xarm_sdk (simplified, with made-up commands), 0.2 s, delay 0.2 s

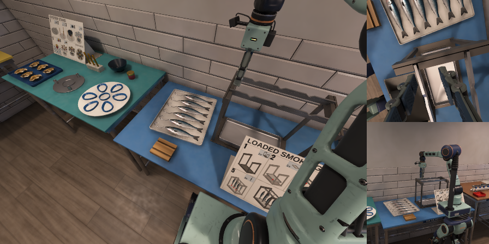R 507 186 403, -1 1 -100, 100 0 -1, 43. Base. Head 27 53. Camera -14 168 730, 54 28 -79, 45 -89 0
arm.set_servo_cartesian([507.2, 186.1, 403.2, -179.3, -0.5, 89.8])
arm.set_gripper_position(265)
base.move(0.0, 0.0, 0.0)
head.move(27.0, 52.6)

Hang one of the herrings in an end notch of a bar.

arm.set_servo_cartesian([507.3, 186.4, 403.1, -179.3, -0.4, 89.8])
base.move(6.5, 68.8, 0.0)
